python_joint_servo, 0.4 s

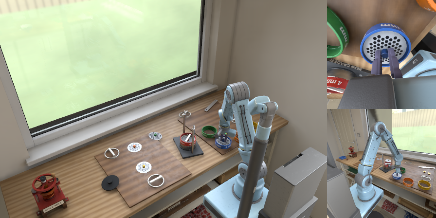R joints 5 24 -21 130 9 33 11, 405 -143 50, 0 0 -100, -87 -50 0, 14. Torso joints 463. Base. Camera -531 966 1241, 68 -47 -56, -57 -82 -1
arm.servo_j([0.094, 0.420, -0.363, 2.271, 0.164, 0.579, 0.199])
arm.gripper.move(0.014)
torso.move(0.463)
base.move(0.000, 0.000, 0.000)

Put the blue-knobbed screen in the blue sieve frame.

arm.servo_j([0.118, 0.457, -0.334, 2.282, 0.211, 0.524, 0.185])
arm.gripper.move(0.000)
